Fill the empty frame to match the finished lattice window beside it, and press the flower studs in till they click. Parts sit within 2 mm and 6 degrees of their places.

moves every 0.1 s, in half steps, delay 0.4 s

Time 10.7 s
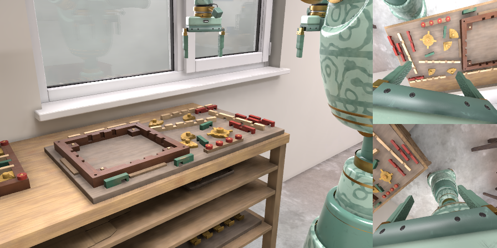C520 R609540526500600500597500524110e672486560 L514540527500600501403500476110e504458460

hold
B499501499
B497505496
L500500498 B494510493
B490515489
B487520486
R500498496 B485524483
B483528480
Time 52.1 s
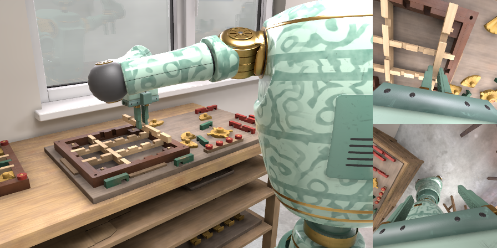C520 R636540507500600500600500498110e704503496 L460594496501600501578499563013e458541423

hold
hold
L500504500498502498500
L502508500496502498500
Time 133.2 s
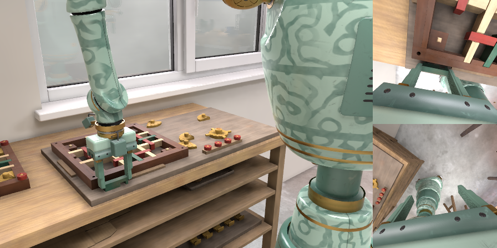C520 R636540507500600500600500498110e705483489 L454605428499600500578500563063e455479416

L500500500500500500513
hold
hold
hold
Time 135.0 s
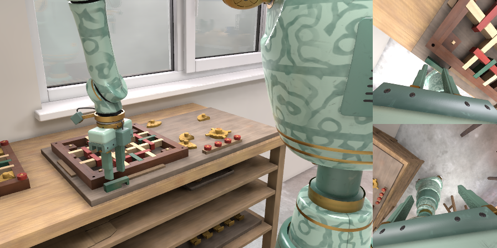C520 R636540507500600500600500498110e705483489 L454599426499600500535500594030e458474409

L500500498498430500500e510512475
L498504498500452500500
L500506500500476500500
L500504500500492500500
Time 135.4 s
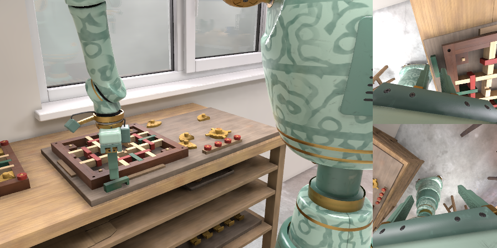C520 R636540507500600500600500498110e705483489 L454599426499600500471499596027e460476402

L500502500500498500500
hold
hold
L498510500
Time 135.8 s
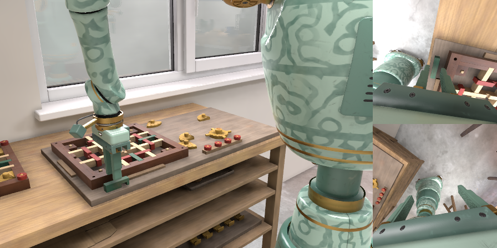C520 R636540507500600500600500498110e705483489 L453600426499600500438500578027e462478399

L498524500500502502500
L498530502
L500528500
L500518500e490508521
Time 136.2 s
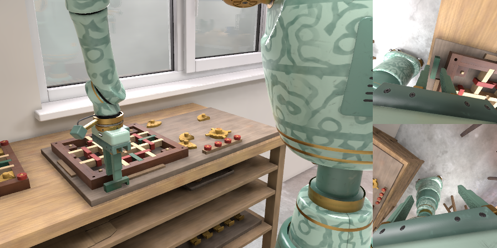C520 R636540507500600500600500498110e705483489 L453600426499600500437500577027e462478399

L500508500500500500473e487498531
Le492496521
hold
hold
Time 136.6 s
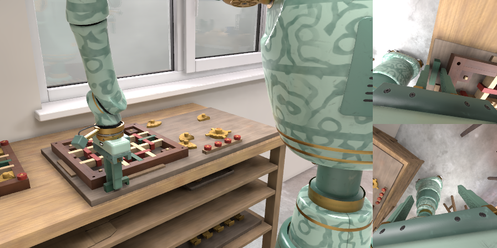C520 R636540507500600500600500498110e705483489 L453607426499600500437499578027e460483402

hold
L500490498
L500478500
L498462504
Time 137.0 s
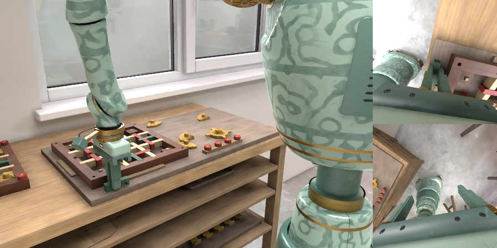C520 R636540507500600500600500498110e705483489 L453607426499600500437499578013e458483406

L491452509
L475452528
L457460552e496476522
L437476574e489502529
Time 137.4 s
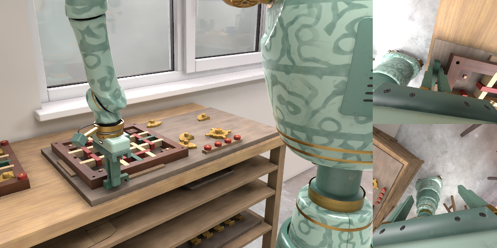C520 R636540507500600500600500498110e705483489 L453604426499600500437499578013e459481405

L425490589e484524539
L421496595
L423500591500500500500
L434510580
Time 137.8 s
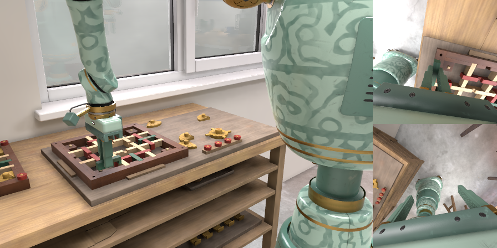C520 R636540507500600500600500498110e705483489 L446594434499600500437499578013e459473407

L448518561
L468522535
L487520515
L496512504
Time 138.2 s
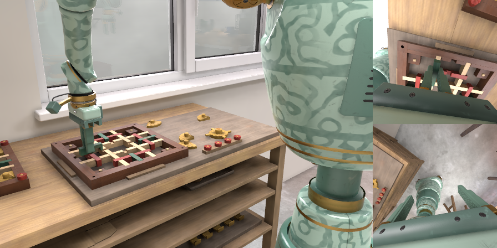C520 R636540507500600500600500498110e705483489 L429594454500600500437500578013e455480417

hold
hold
hold
hold
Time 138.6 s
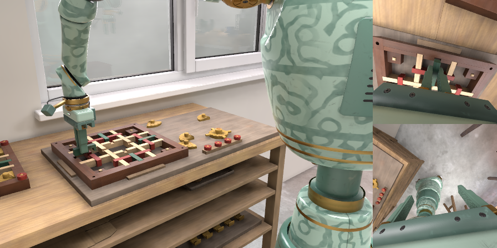C520 R636540507500600500600500498110e705483489 L423598461499600500437500578013e453486427

L500500498
L500500496
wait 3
L502502500500498500500
L502504502502498500500
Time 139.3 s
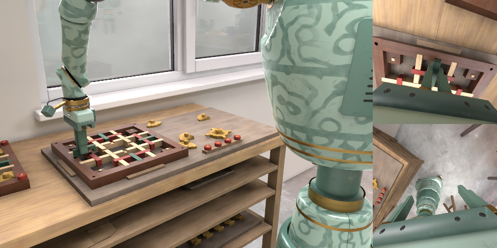C520 R636540507500600500600500498110e705483489 L423599461499600500437499578013e453487427

L500508502
L500510500
L500512500
L500516498
L500516498
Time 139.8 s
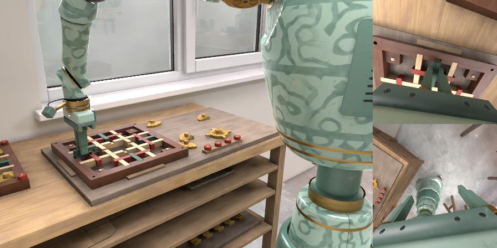C520 R636540507500600500600500498110e705483489 L423599461499600500437499577013e453487428

L500516498
L502514498
L502510498
L502506498
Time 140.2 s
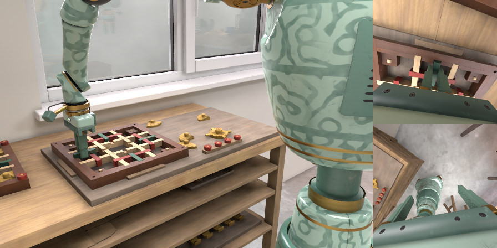C520 R636540507500600500600500498110e705483489 L423602461499600501437499577013e453488430

hold
hold
hold
L500502498
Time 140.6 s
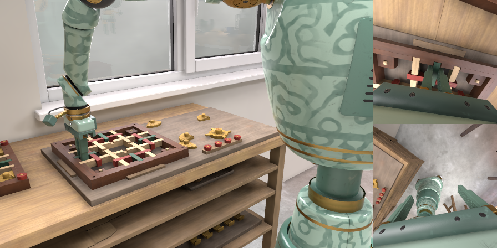C520 R636540507500600500600500498110e705483489 L423605461498600501437499577013e453490432

L500500498500500500528
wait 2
L502498500
L502496500
L500486500
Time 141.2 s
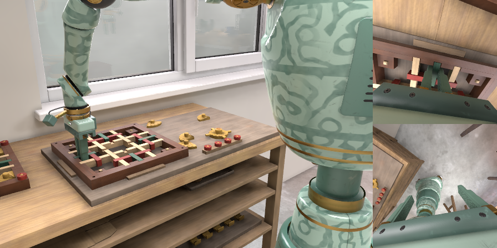C520 R636540507500600500600500498110e705483489 L423605461498600500437499578027e453490432

L502474502
L515464508
L534460517
L567468535
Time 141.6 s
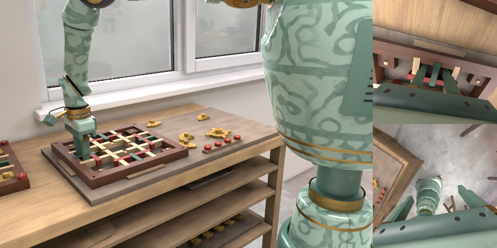C520 R636540507500600500600500498110e705483489 L423605461498600501437499577041e453490432

L596482549
L611492559
L619498562
L621500562
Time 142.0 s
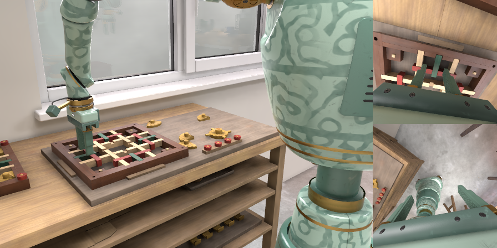C520 R636540507500600500600500498110e705483489 L427598463498600501437498577041e453485426

L619500562
L619498562
L619498562
L621500562
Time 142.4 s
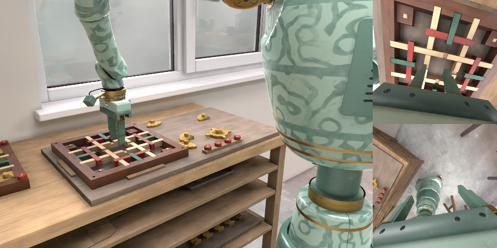C520 R636540507500600500600500498110e705483489 L450596475498600501437498578041e453485429

L621500562
L618498564e527540593
L619498562e539538600
L617498561
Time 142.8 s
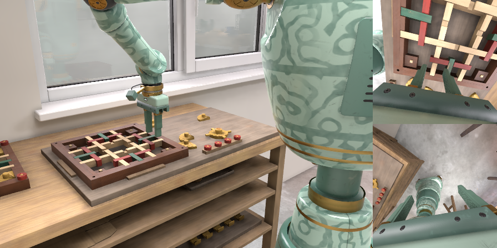C520 R636540507500600500600500498110e705483489 L476596489499600501437499577041e453492441

L617500559
L603504554
L586508544
L554514527500502498500
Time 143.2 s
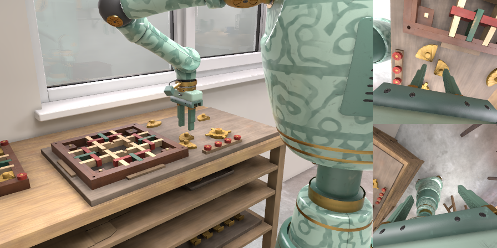C520 R636540507500600500600500498110e705483489 L502596504499600501436499577041e459501460

L523516512
L506512503
hold
hold
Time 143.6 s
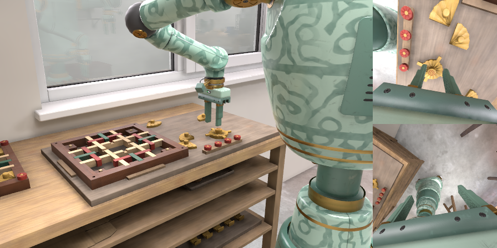C520 R636540507500600500600500498110e705483489 L524597516499600500436499577041e472509479

hold
L500510498500498500500
L500520500
L500526500
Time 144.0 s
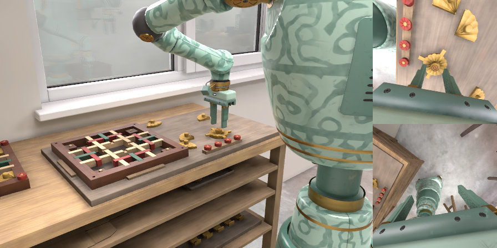C520 R636540507500600500600500498110e705483489 L528599517500600501437500578041e474511481

L500524500
L502516498
L500506500500500500460
L500502500
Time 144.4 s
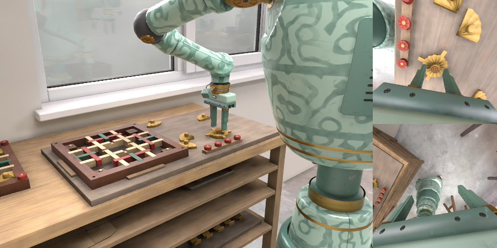C520 R636540507500600500600500498110e705483489 L528602517500600500436500577041e475512481

L500500500
hold
L500498498
L500488498
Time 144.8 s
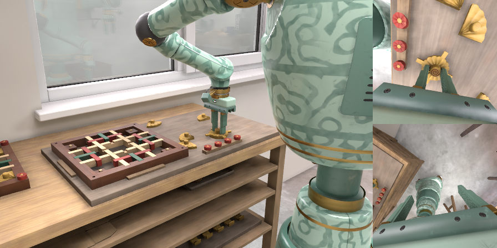C520 R636540507500600500600500498110e705483489 L528605518500600500436500577024e476514482

L498474500
L494460497
L487450493500498500500
L460450482500496502500
L431458467500494502500
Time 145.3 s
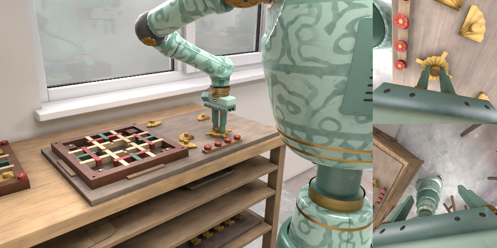C520 R636540507500600500600500498110e705483489 L528604517500600500436500577024e476514481

L406474455500490500500
L390490449498488500500
L385498447498488500500
L387500447500488500500
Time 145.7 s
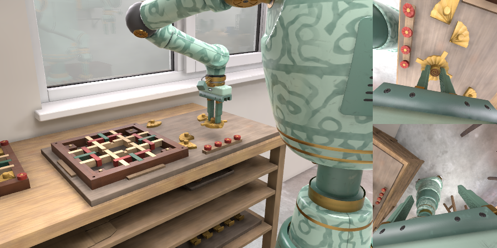C520 R636540507500600500600500498110e705483489 L521594515499600501435499576024e470508478

L387500447500488500500
L385500447500488500500
L385500447500488500500
L385500447498488502500
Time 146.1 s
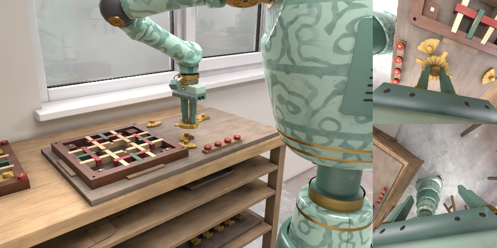C520 R636540507500600500600500498110e705483489 L498591503500600500428499570024e458500459

L384500449498488502500
L388502449500490500500
L404510455500490500500e499486466
L421516464500492500500e498500482
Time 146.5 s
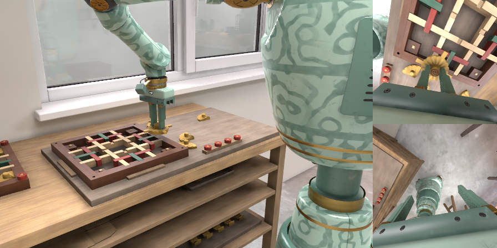C520 R636540507500600500600500498110e705483489 L472591491500600501423499563024e453491441

L452520479
L479520490500498502500
L494514495
hold
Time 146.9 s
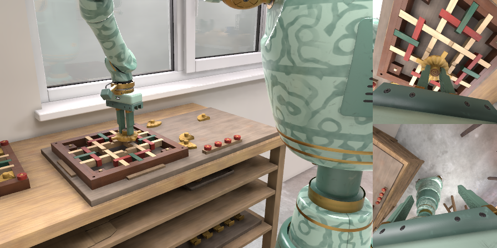C520 R636540507500600500600500498110e705483489 L450593481500600500418500557024e453486431

hold
hold
hold
L502500500
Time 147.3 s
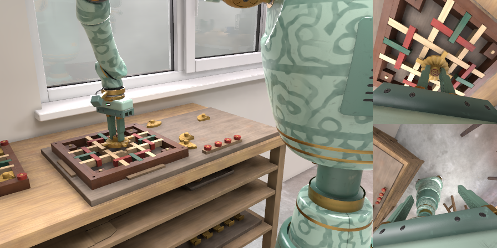C520 R636540507500600500600500498110e705483489 L445596479499600500417499556024e453487432

L504500502
hold
L500498500
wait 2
L500504500502500500500
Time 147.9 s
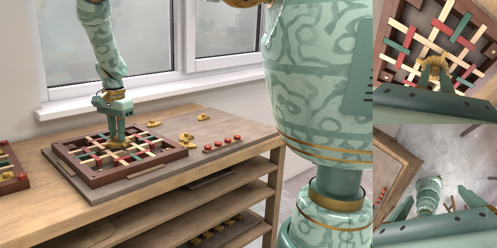C520 R636540507500600500600500498110e705483489 L445596479499600500417499556024e453487432

L500508500
L500512500
L500514500
L500512500
L500510500
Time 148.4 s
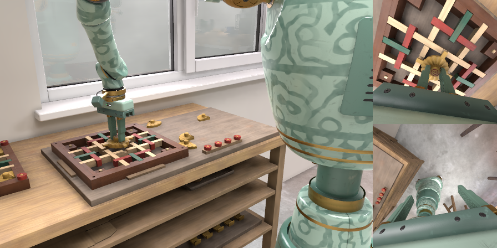C520 R636540507500600500600500498110e705483489 L445597479499600501417499556024e453487432

L500508500
L500506500
hold
L500502498
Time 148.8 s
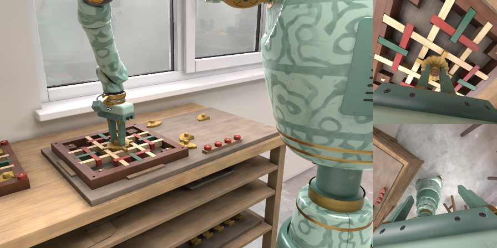C520 R636540507500600500600500498110e705483489 L445600479499600501417499556024e453488434

hold
hold
L500500500
hold
hold
hold
L500500500500500500513
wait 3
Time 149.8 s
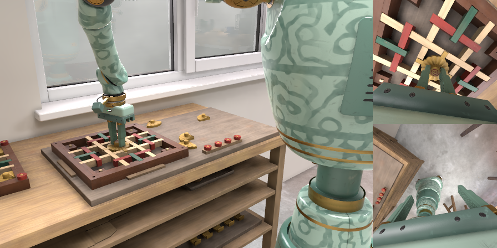C520 R636540507500600500600500498110e705483489 L445601479499600500417499556024e453489435

L500496498
L500488498
L504480500502500500493
L513474507
L531476517500498500500
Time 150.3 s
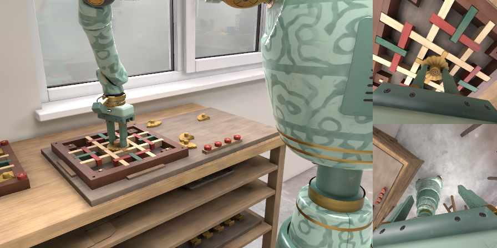C520 R636540507500600500600500498110e705483489 L445601479499600500417499556037e453489435

L557486532498496500500
L580496546500496500500
L595498555500496500500
L603498558500494500500
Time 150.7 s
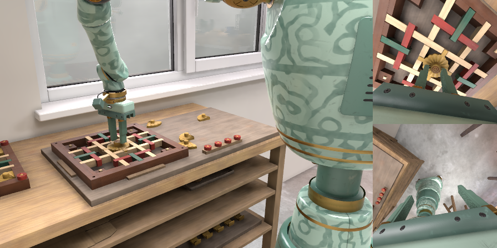C520 R636540507500600500600500498110e705483489 L446597480499600501417498556030e453487433

L605498558500494500500
L605500558500496500500
L605500558500496500500
L597502556500494500500e523530573
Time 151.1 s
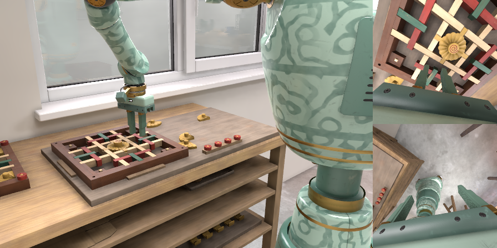C520 R636540507500600500600500498110e705483489 L462596489499600501415499553030e453490438

L580508544e526526567
L559512532500496498500e523522550
L533518517
L512516505
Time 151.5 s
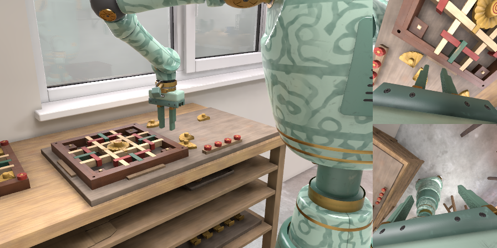C520 R636540507500600500600500498110e705483489 L485596503499600501413499550030e456498452

L502508500
hold
hold
hold
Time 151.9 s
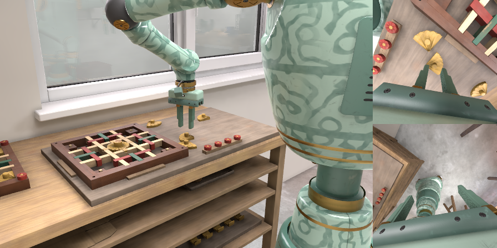C520 R636540507500600500600500498110e705483489 L499599510500600500412499547030e461503464

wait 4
L500510500
L500520500500500502500
L500524500
L500524500
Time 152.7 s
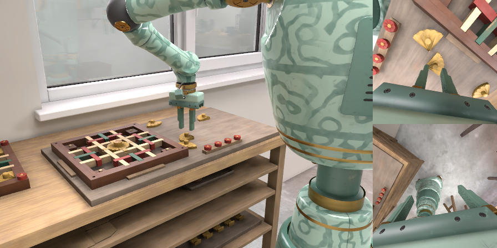C520 R636540507500600500600500498110e705483489 L499600510500600501412500547030e461503464

L500516500
L500506500500500500470
L500502498
hold
